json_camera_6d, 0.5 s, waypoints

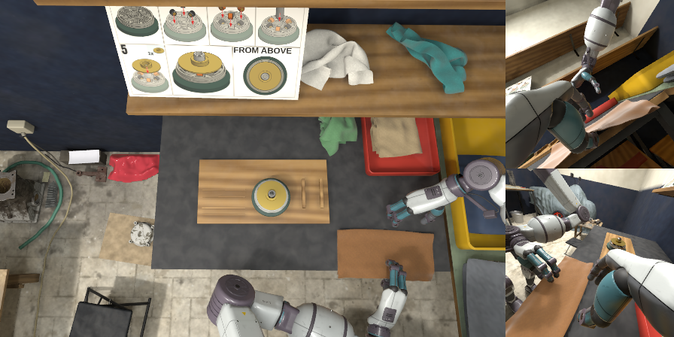R 479 157 1095, -1 57 82, -100 0 -1, 69, tips 21 13 153, 30 103 155, 6 103 154. L 433 328 1136, 20 -58 79, -16 78 61, 37, tips 22 -30 153, 30 -88 154, 6 -87 154. Base. Camera 1209, 0 -26 -97
{"right": {"position": [0.479, 0.157, 1.095], "rotation": [0.003, 0.820, -0.572, -1.000, 0.000, -0.006], "gripper": 0.069, "thumb": [0.021, 0.013, 0.153], "index": [0.030, 0.103, 0.155], "middle": [0.006, 0.103, 0.154]}, "left": {"position": [0.433, 0.328, 1.136], "rotation": [0.967, 0.248, -0.063, -0.159, 0.776, 0.610], "gripper": 0.037, "thumb": [0.022, -0.030, 0.153], "index": [0.030, -0.088, 0.154], "middle": [0.006, -0.087, 0.154]}, "base": [0.000, 0.000, 0.000]}

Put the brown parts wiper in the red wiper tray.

{"right": {"position": [0.479, 0.157, 1.095], "rotation": [0.003, 0.820, -0.572, -1.000, 0.000, -0.006], "gripper": 0.069, "thumb": [0.021, 0.013, 0.153], "index": [0.030, 0.103, 0.155], "middle": [0.006, 0.103, 0.154]}, "left": {"position": [0.432, 0.333, 1.140], "rotation": [0.967, 0.248, -0.063, -0.159, 0.776, 0.610], "gripper": 0.025, "thumb": [0.021, -0.035, 0.153], "index": [0.030, -0.080, 0.154], "middle": [0.006, -0.078, 0.154]}, "base": [0.000, 0.000, 0.000]}
